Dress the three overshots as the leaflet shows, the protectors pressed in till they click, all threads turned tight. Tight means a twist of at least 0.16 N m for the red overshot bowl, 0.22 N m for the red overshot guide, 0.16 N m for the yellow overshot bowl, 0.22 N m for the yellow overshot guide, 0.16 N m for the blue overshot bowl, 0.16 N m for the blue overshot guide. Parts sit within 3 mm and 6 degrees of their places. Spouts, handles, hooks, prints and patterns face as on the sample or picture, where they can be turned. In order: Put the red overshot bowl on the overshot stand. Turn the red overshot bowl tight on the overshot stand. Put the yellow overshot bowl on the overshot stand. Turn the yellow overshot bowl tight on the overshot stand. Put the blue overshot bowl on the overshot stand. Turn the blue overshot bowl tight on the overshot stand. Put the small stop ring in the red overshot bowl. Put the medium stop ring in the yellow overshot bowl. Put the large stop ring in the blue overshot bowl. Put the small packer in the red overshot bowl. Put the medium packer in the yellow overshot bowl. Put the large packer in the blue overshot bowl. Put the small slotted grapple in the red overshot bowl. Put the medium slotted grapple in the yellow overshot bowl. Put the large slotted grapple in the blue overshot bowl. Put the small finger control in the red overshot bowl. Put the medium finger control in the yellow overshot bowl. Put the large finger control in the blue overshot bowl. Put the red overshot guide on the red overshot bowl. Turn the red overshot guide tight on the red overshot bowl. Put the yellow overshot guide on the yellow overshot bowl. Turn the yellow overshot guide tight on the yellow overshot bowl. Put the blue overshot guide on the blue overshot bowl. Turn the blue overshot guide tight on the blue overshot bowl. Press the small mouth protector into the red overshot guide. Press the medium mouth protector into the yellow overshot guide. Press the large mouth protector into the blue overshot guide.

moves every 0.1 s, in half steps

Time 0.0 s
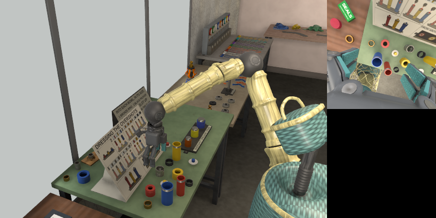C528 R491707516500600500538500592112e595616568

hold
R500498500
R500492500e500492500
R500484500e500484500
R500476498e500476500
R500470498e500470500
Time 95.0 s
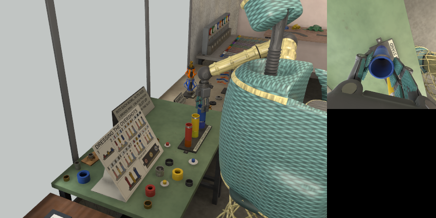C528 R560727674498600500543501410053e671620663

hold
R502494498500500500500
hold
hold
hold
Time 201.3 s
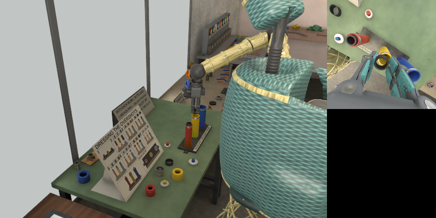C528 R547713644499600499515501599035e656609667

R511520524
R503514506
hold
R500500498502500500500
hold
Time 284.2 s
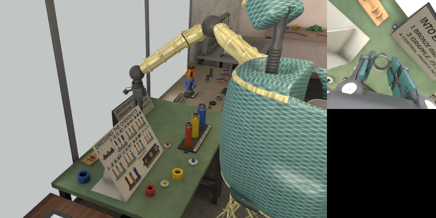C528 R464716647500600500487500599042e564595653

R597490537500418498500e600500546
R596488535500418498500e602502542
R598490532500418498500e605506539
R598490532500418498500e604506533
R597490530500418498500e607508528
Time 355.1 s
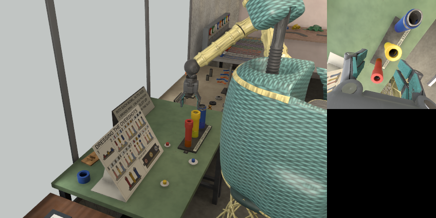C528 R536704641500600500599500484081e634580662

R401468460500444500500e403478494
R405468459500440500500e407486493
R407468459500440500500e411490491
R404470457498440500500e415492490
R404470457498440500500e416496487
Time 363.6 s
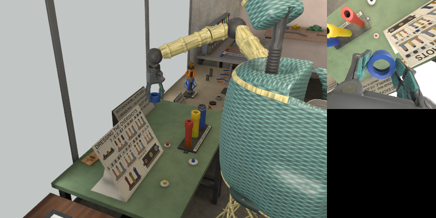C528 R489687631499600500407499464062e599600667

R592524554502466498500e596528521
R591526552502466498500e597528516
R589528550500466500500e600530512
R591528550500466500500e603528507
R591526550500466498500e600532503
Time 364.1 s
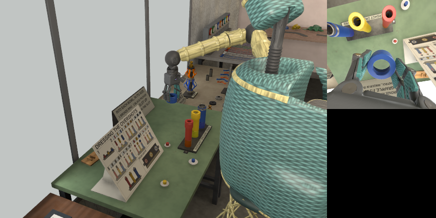C528 R513695646499600500423499436062e626608671

R591526550500466498500e597532498
R591526548500466498500e599534493
R593526548502466500500e602538489
R593526548502468500500
R593526548500472498500
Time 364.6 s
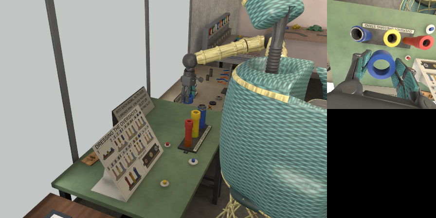C528 R538703660499600500446500416062e654618669

R593526548500476498500
R590526546500480498500
R585524543500486500500
R576522536502492500500
R549522523502496498500
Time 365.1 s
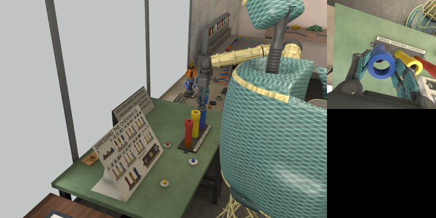C528 R561710672499600500459500409062e678628661

R522520510502498498500
R504512501
R497502496500500500500
R497494496
hold
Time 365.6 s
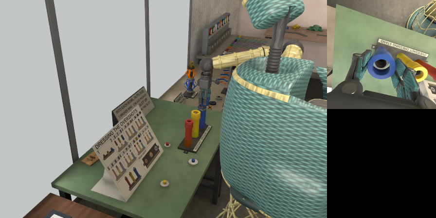C528 R562713673500600500459500409062e680629660

hold
hold
R500498500
R498498498
hold
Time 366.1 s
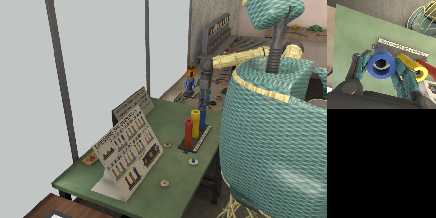C528 R562713673500600500459500409062e680629660

R497496496
hold
hold
R492502501500494500500
R487508505500490500500
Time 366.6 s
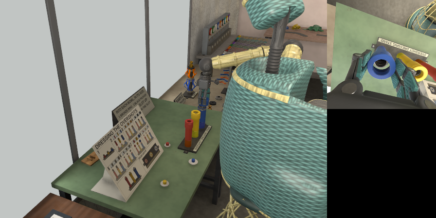C528 R561713673500600500462500408062e679629661

R486514503500488500500
R490516500500488500500
R496514499500492500500
R498512498e496510503
R500512498e498508500
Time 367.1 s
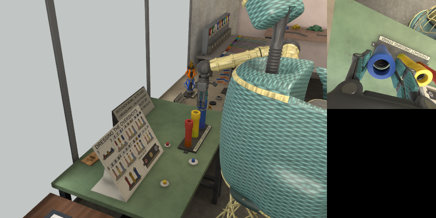C528 R559718673500600500468500405062e676628662

R500510500
R500502498
hold
R500500498
hold
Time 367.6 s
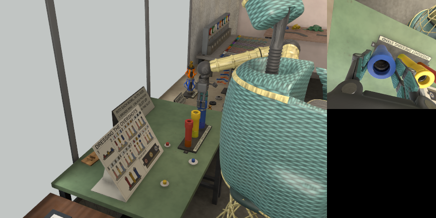C528 R559719674500600500468500405062e676629662

R500500498500506500500
R500500498502542500500
R498500498502578500500
R498500498500596500500
R498502498500600500500
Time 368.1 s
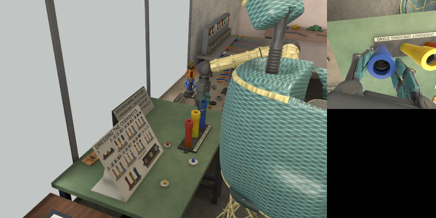C528 R559719674499600500422500438062e676628662

R500502498500602500500
R500502498500602500500e498502500
R498502498500600500500
R498502498498600500500
R498502498498600500500
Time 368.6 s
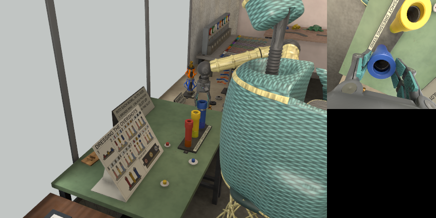C528 R560719674500600500404500527062e676628662

R497502496500600500500e498508502
R497502496500602500500
R498500498498602502500
R498500498498600502500
R498500498500600502500
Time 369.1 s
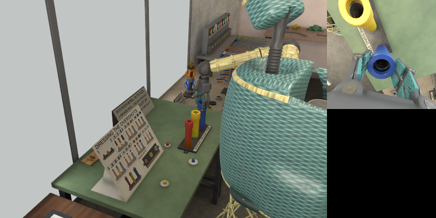C528 R560719674500600500465500594062e676629662

R496500499500600500500
R496500499500600502500
R496500499502600502500
R496500499502602500500
R496500499502600500500e500508502
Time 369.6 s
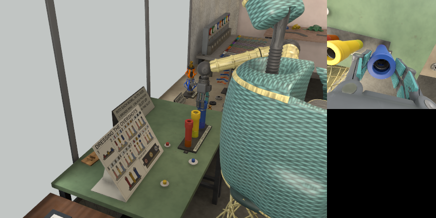C528 R560719674500600499555500583062e675629662

R496500499502600500500
R498500498502600500500
R498500498502600500500
R496500499502602500500
R496500499502602500500
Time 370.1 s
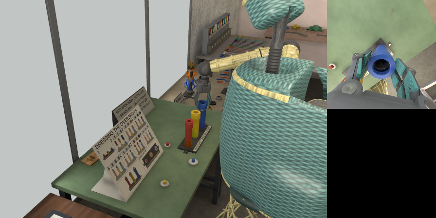C528 R560719674500600499600500505062e676630662

R496500499502600500500
R498500498502600500500
R498500498502600500500
R498500498502600500500
R498500498502600500500
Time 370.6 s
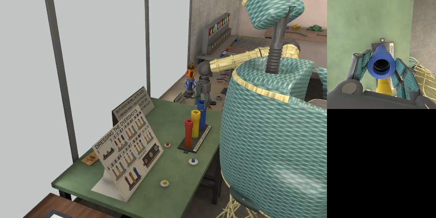C528 R560720674500600500563500423062e676629662

R498500498500576500500e498504500
R498500498500534500500
R498500498500508500500
hold
R500496498
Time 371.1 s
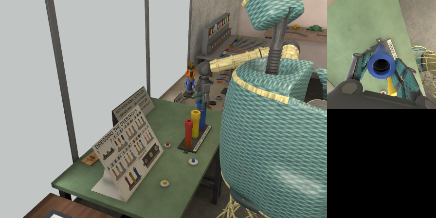C528 R560720674500600500542500409062e676629662

hold
hold
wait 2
R498498498500500500510
R498498498500500500508
R500500498
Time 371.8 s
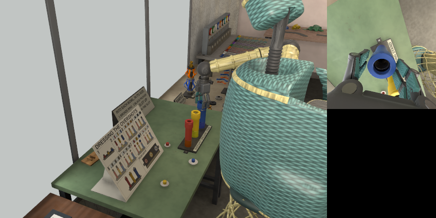C528 R559719674500600500542500409070e676629662

hold
R500500498500480500500
R498500498500440500500
R498502498500410500500
R500500498500400500500
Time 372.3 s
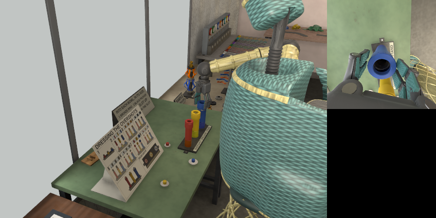C528 R559720674500600500573500432070e675629662

R500498498500400500500
R500498500500400500500
R500500498500398500500e500504500
R500500498500398498500
R500500498500400498500
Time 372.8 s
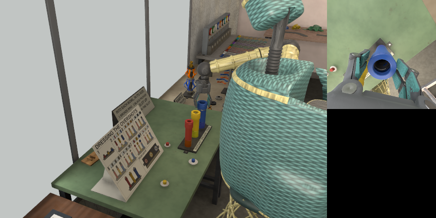C528 R559720673500600500598500519070e675629662

R498498500500400500500
R500498498500400500500
R500498498500398500500
R500498498500398500500e500504500
R500500498500400500500
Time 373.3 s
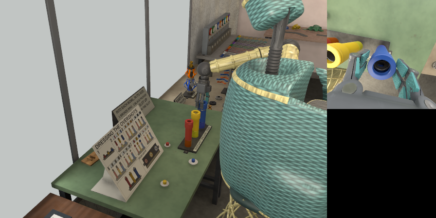C528 R559720674500600500542500591070e675629662

R500500498500400498500
R498498500500398498500
R498498498500398500500
R500498498500398500500e504508499
R502498498500400500500
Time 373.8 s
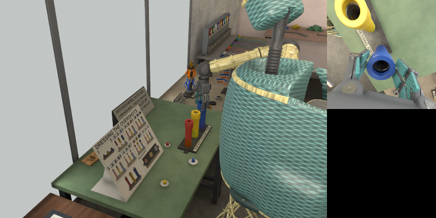C528 R559720674500600500451500587070e675629662

R500500500500400500500
R498500500500400500500
R498500498500400498500
R500498498500398498500
R500498498500398500500
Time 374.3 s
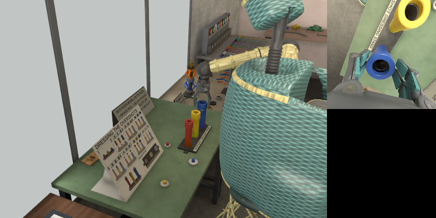C528 R559720674500600500401500512070e675628662

R500498498498400500500
R500498498500400500500
R500500498500398500500e500506500
R500500498500398498500
R500500500500400498500
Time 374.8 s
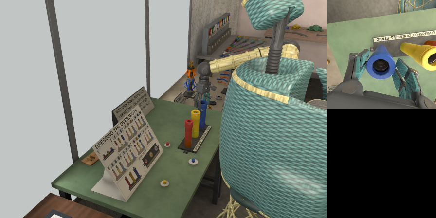C528 R559720674500600500432500426070e675629662

R500498498500406500500
R500498498500442500500
R500498498500480500500
hold
R498500498500500500482
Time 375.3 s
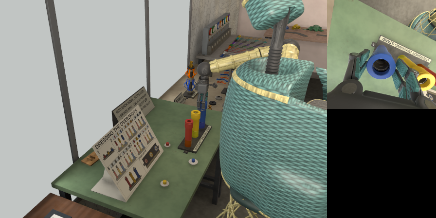C528 R559720674500600500471500404070e675628662

hold
R500498500
hold
R500498498500508500500
R500498498500542500500
